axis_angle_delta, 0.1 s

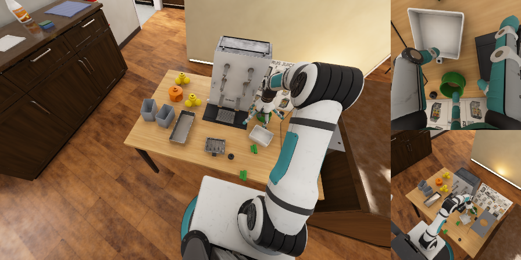R 642 -30 90, -3 -15 -99, 94 33 -7, 105, tips 0 -63 147, 109 -35 133, 35 48 147, -35 48 147, -112 -36 130. Base. Head 16 58. Camera 9 206 815, 51 15 -85, 28 -96 0

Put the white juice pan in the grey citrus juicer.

position: 2.8 -1.6 0.2; rotation: 0.20 0.02 0.98 12.3; gripper: 9.6; thumb: 0.0 0.2 -0.1; index: 0.3 -0.1 -0.3; middle: -0.4 -0.6 -0.1; ring: 0.4 -0.6 -0.1; little: 0.0 -0.1 0.0
base: 0.0 0.0 0.0
